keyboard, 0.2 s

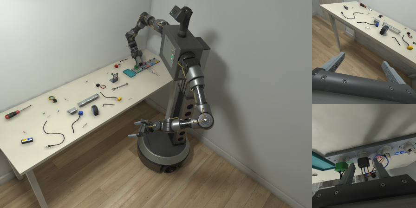R 3 1352 2070, 47 78 -42, 67 0 75, 54. L -8 1283 1115, -79 55 25, 28 -3 96, 110. Base. Camera 1404, 8 67 74, 99 -12 0

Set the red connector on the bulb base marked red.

R> a7 r15 w10
